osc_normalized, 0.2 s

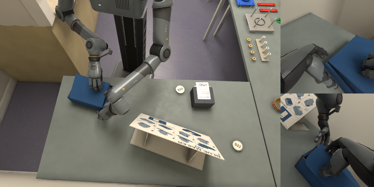R 430 -35 118, 28 7 -96, 93 23 29, 59, tips 17 11 124, 27 87 125, 6 85 124, -16 83 121. L 548 30 78, -57 -37 -73, -80 46 39, 90, tips 17 7 123, 28 -99 125, 6 -100 125, -17 -100 121. Base. Camera 826 331 1020, -40 -12 -91, -26 97 -1

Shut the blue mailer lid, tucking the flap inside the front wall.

[0.000, 0.000, 0.000, 0.000, 0.000, 0.000, 0.09, 0.000, 0.000, 0.000, 0.000, 0.000, 0.000, 0.000, 0.000, 0.000, 0.000, 0.000, 0.000, -0.005, -0.001, 0.001, -0.005, 0.005, 0.014, -0.88, 0.000, 0.000, 0.000, 0.000, 0.000, 0.000, 0.000, 0.000, 0.000, 0.000, 0.000, 0.000, 0.000, 0.000, 0.000]
